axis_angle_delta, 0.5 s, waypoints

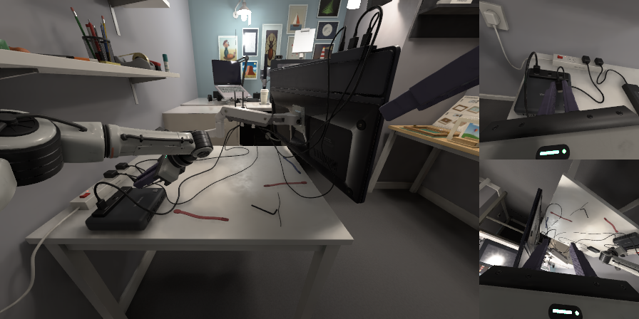R 437 -208 372, 72 21 -66, -42 89 -18, 56. L 560 388 107, -1 84 -54, 93 20 30, 17. Base. Head 7 26. Camera 161 11 401, 89 11 -44, 12 -99 0

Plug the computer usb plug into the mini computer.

right position: 0.0 0.0 0.0
left position: -3.3 6.7 -0.6; rotation: 0.45 0.88 -0.17 21.3; gripper: 0.0
base: 0.0 0.0 0.0
